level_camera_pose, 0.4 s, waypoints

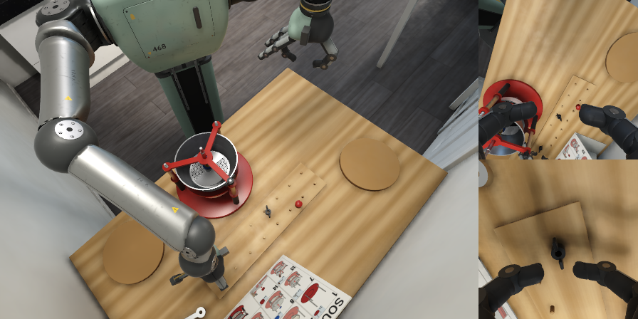R -128 826 63, 0 100 0, -52 0 85, 27, tips 0 -23 129, 23 102 129, 0 22 130, -23 101 131. L 121 520 503, 0 100 0, 92 0 -40, 40, tips 0 29 129, 23 -102 129, 0 -28 130, -23 -102 129. Base. Camera 873, -6 90 43, 100 7 0
R468707266500600500448500585027t500500500i500500500m500500500r500500500 L530630376500600500592500460040t500500500i500500500m500500500r500500500 B500500500

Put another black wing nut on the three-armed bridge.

R468716266500600500448500585027r500502498 Lt500500499i500500501m500499500
